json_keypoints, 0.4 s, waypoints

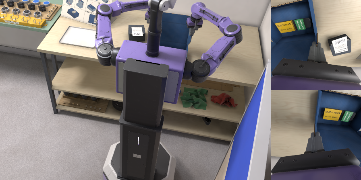R 607 -175 940, 17 6 -98, -35 94 0, 2. L 598 85 939, 17 -5 -98, 29 96 0, 2. Base. Camera -1131 -154 2081, 69 13 -71, 23 -97 4
{"right": {"points": [586.3, -181.5, 1058.3, 610.4, -184.9, 940.3, 602.7, -164.2, 940.2]}, "left": {"points": [577.2, 90.7, 1056.9, 600.8, 95.6, 938.8, 594.3, 74.3, 938.7]}, "base": [0.0, 0.0, 0.000]}

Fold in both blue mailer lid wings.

{"right": {"points": [547.5, -158.3, 1045.1, 585.7, -168.9, 931.4, 586.1, -148.9, 931.5]}, "left": {"points": [538.9, 64.4, 1043.4, 577.0, 77.5, 929.9, 578.8, 57.3, 930.0]}, "base": [-0.1, 0.0, 0.000]}
